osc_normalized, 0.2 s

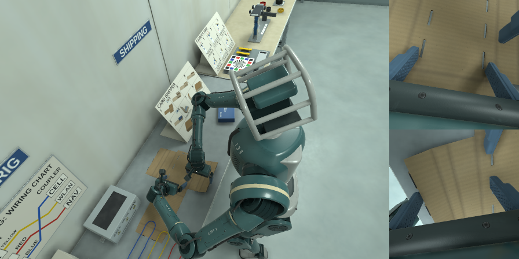R 313 -26 43, 4 -1 -100, 97 -24 4, 110. L 447 -6 17, -18 -69 -70, -97 25 0, 110. Base. Camera 107 542 1168, 20 -60 -77, -98 -16 -12

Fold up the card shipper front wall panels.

[0.057, -0.011, 0.092, 0.000, 0.000, 0.000, -1.00, 0.000, 0.000, 0.000, 0.000, 0.000, 0.000, -1.00, 0.000, 0.000, 0.000]
